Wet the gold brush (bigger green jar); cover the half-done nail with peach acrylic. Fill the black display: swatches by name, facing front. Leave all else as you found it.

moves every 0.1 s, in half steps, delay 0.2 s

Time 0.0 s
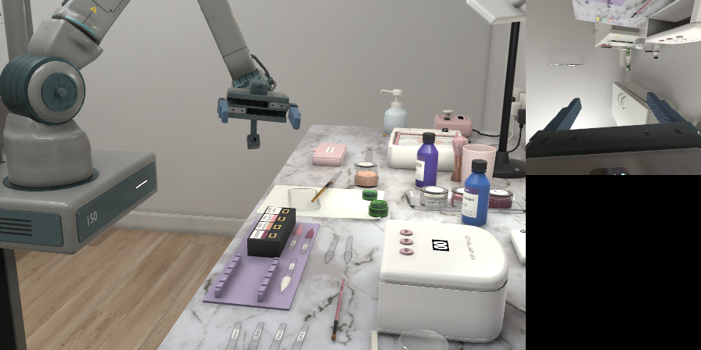C516 R499552505508507401599512509110e452471564

hold
B495500500
B482500500
B466500501
B455500501
B453500501
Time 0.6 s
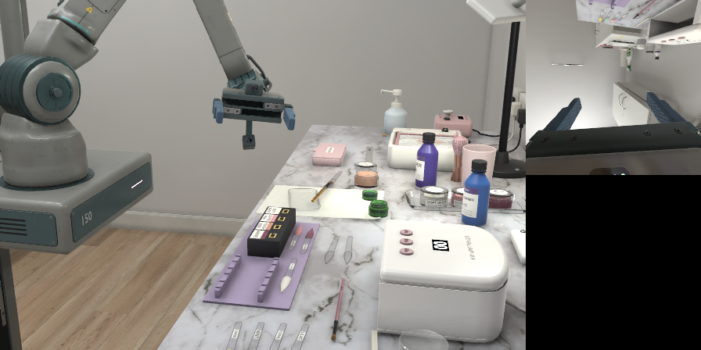C516 R492553507508507401599512509110e445471566

B459500501
B472500501
hold
hold
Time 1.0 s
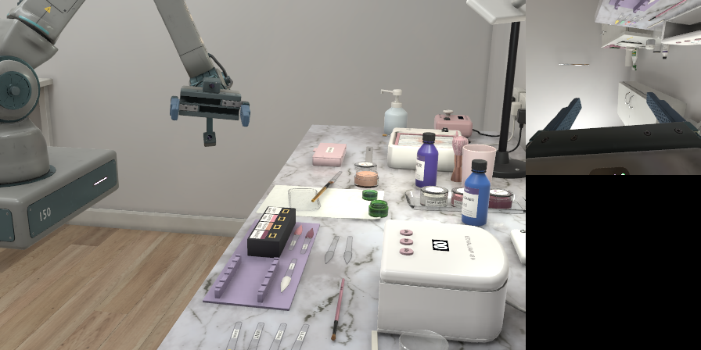C516 R474552511509507401599511510110e428471570

hold
hold
hold
hold
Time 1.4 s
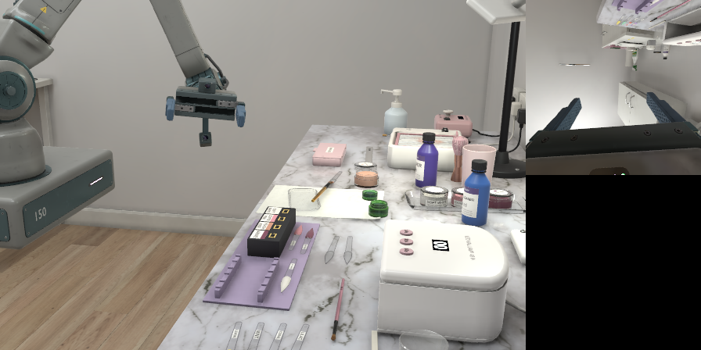C516 R475552511509507401599512510110e428471570

R507502508507500489500
R513502519514500477500
R522506530525500462500
R531512540534500449494
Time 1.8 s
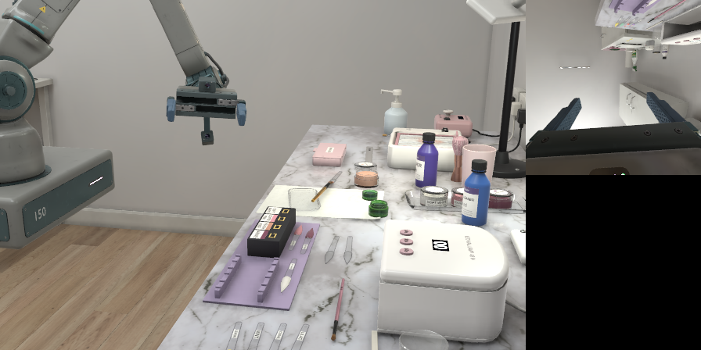C516 R476553513509511401599503510110e427470569

R538518549542504439500
R542524557547510434489
R547526559551516434500
R547528559553520436489
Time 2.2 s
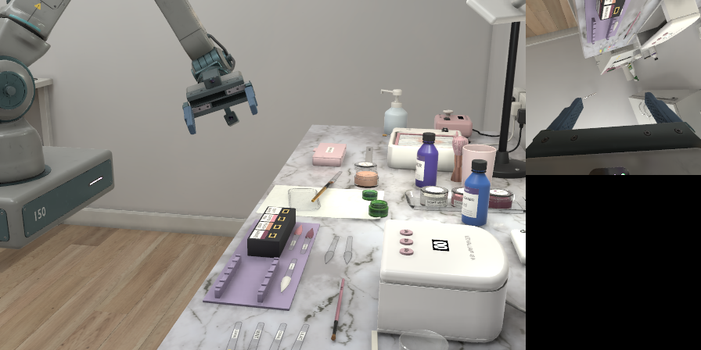C516 R484557523516534407591458500093e423466567

R545530561554524440500
R545530563554528442490
R545532563556534446500
R545532563556538450492
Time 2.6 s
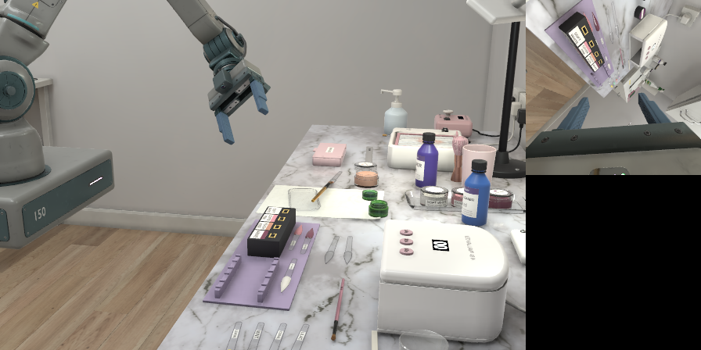C516 R494563537523559423560429463072e422464565

R545532565559540453500
R545532565559544457491
R543532565559548463500
R543534567560550467492
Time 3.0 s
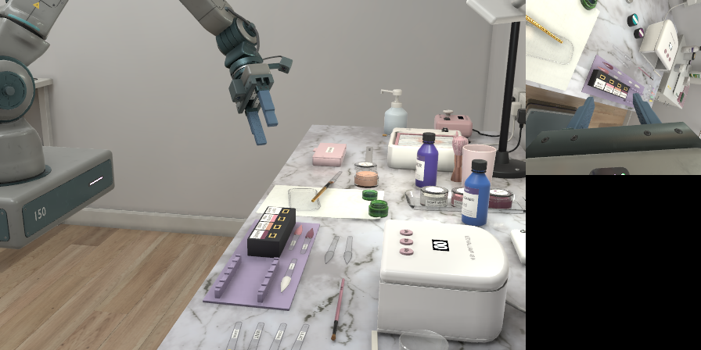C516 R504570551527579445516440421055e424465564

R545534567560552473500
R543534567560554477492
R543534567561558483500
R543534569561558489493
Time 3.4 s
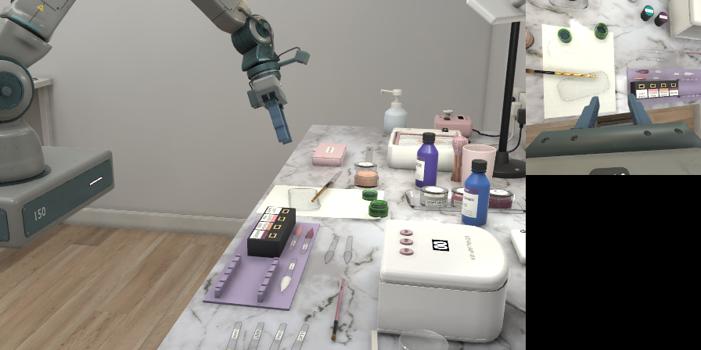C516 R514577566529592473472481406039e430468563

R543532569562558493500
R543534569560560500492
R541534569561560507500
R541534569561558511500
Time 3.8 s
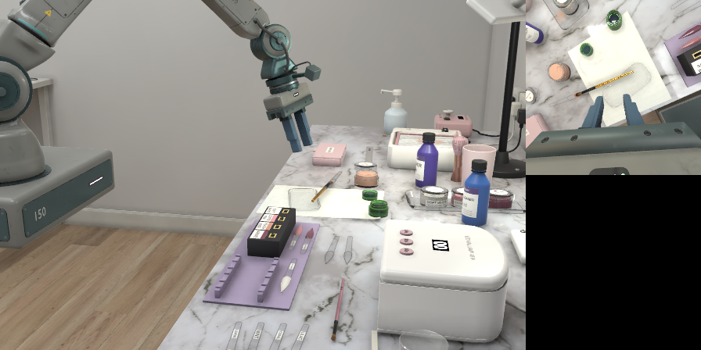C516 R523585581529596502432522430024e440474559

R541534569559558516500
R541534571558558522500
R542536573558556528500
R539536571557552532500
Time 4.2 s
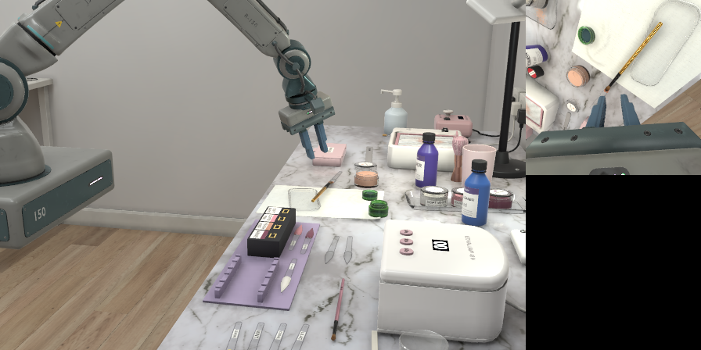C516 R533592596526591531408533480024e453484552

R535532564551544532500
R530528556542536531500
R521522543532526524500
R512516529521516516500
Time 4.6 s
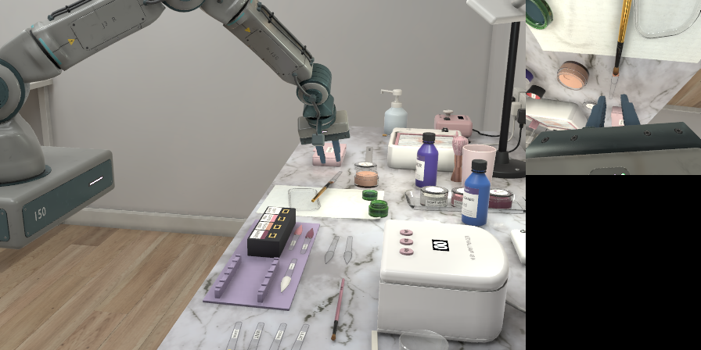C516 R541599610521581555403510522024e464500547

R505506514
R500502504504502502500
hold
hold
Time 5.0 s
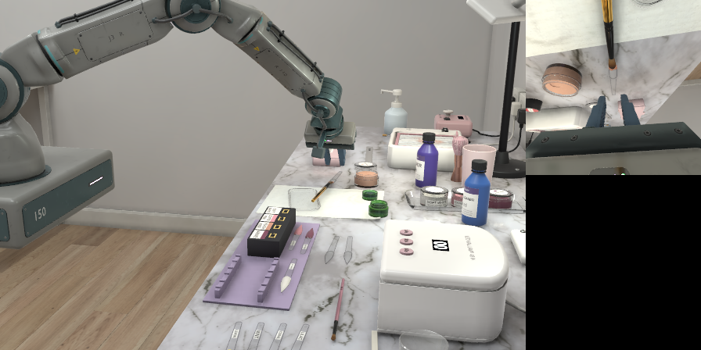C516 R543601614520577561405500530024e466505546

hold
R498504502
R500508504
R500510504
R500508504500502500500
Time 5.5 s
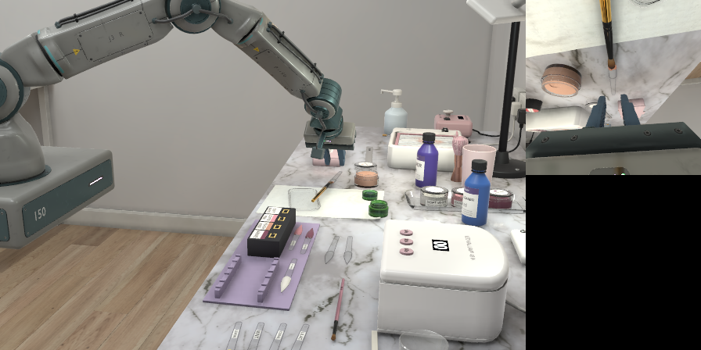C516 R543601614520576561405500530024e467506546

R500508504
R500510504500502500500
R500510504
R498510504
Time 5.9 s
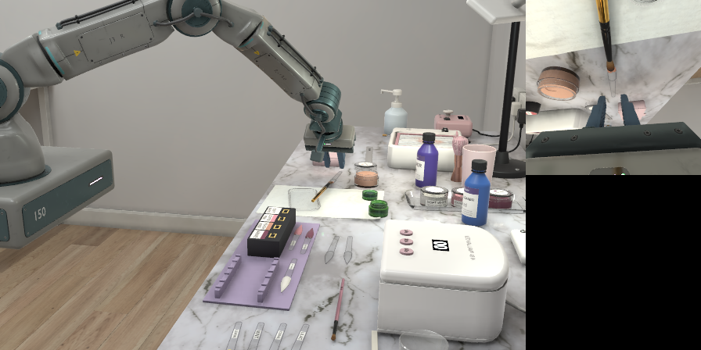C516 R543603615520576561405500531024e467507547

R500508504
R500508504500502500500
R500508504
R500508506
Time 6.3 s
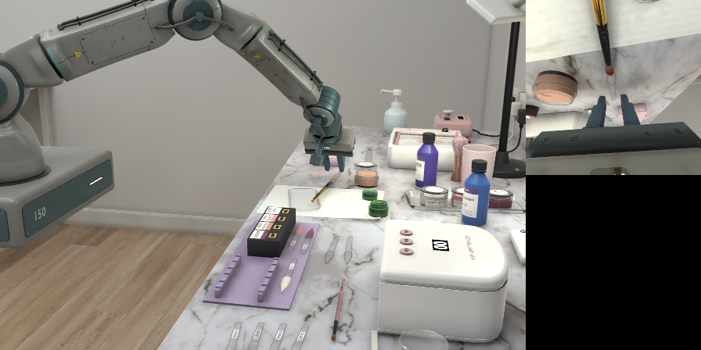C516 R543605616521576561405500532024e468509548

R502508506
R502510504
R502510502
R500510500
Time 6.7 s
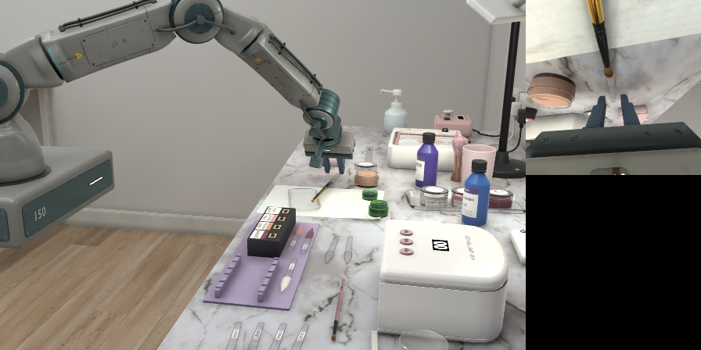C516 R543607617521576561405500533024e468511549

R500508500
R500508498
R500510500
R500510500
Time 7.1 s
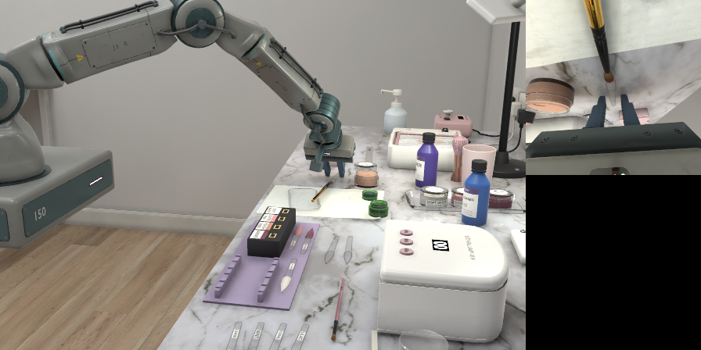C516 R544609617521576561405500533024e468512549

R500500500
hold
hold
hold
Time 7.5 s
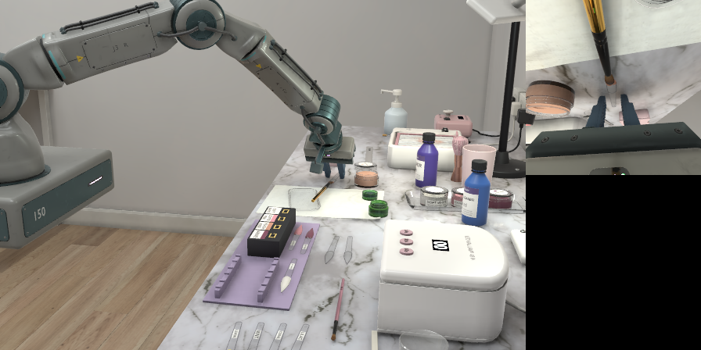C516 R544610617521576561405500533024e469512549

hold
hold
R500500500500500500476
hold
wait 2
